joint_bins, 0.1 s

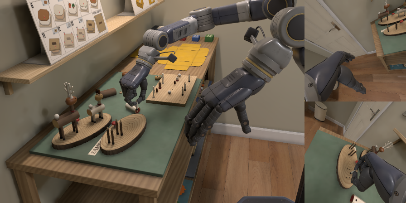R joints 26 75 -90 74 76 -45 -1, 588 -10 88, 5 5 -100, 65 76 7, 0, tips 18 36 106, 19 54 108, 7 45 63, -10 42 56, -22 42 51. L joints 85 57 -47 123 60 -106 19, 374 380 233, 0 0 -100, -99 -17 0, 96, tips 15 12 123, 21 -106 124, 4 -106 125, -13 -107 122, -28 -104 102. Torso joints 561. Base. Camera 475 897 565, 5 -89 -45, -100 -4 -3

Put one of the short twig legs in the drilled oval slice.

121 125 129 119 129 131 122 1 128 128 128 128 128 128 128 128 128 128 128 128 128 128 128 128 128 128 128 128 128 128 255 128 128 128 128 128 128 128 128 128 128 128 128 128 128 128 128 128 128 128
